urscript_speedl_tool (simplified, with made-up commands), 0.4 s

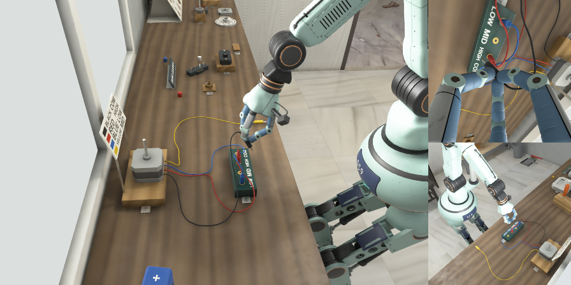R 87 586 731, -33 94 -10, -95 -32 7, 4, tips 0 -16 146, 7 0 142, -7 1 142. Base. Camera 723, 0 64 77, 100 0 0

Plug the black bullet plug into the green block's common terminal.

speedl(in_tool([-0.096, 0.018, 0.042, -0.70, -0.08, -0.23]), a=5)
rq_move(252)
set_thumb([0.000, 0.000, 0.000])
set_index([0.000, 0.000, 0.000])
set_middle([0.000, 0.000, 0.000])
set_base([0.000, 0.000, 0.000])
